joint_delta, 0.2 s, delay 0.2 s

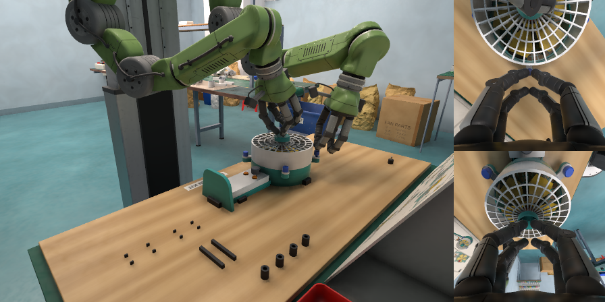R joints -28 -5 36 85 155 129 -11, 427 93 141, 0 41 -91, -100 0 0, 3, tips 18 -9 146, 18 10 146, -18 10 147, -18 -10 147. L joints 2 9 33 62 127 153 73, 506 167 91, -18 -18 -97, -71 70 0, 1, tips 18 10 147, 18 -8 147, -18 -7 147, -18 7 147. Torso joints 775. Base. Camera 853 -475 351, -70 61 -37, 67 75 -2

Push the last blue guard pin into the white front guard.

R501501494497507491503503t501497501i500501501m500500500r500500500 L500510477504518479517499t500492497i500512495m500511496r500489496 B500500500
